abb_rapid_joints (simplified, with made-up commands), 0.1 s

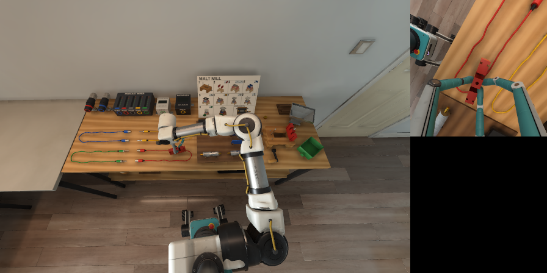R joints 117 5 -111 95 109 -70 86, 565 114 78, 0 0 -100, 100 -6 0, 16, tips 0 -18 199, 8 8 198, -9 9 198. Torso joints 257. Base. Camera 149 -11 982, 47 -6 -88, -13 -99 0
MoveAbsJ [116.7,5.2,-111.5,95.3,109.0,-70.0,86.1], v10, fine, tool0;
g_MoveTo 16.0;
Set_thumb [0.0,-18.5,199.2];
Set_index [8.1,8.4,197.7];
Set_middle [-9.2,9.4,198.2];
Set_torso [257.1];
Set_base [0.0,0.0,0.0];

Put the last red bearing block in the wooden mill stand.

MoveAbsJ [116.8,5.2,-111.4,95.3,109.1,-70.1,86.1], v20, fine, tool0;
g_MoveTo 1.0;
Set_thumb [0.0,-5.3,195.1];
Set_index [2.4,-1.7,194.8];
Set_middle [-1.2,-1.6,194.2];
Set_base [0.0,0.1,0.0];
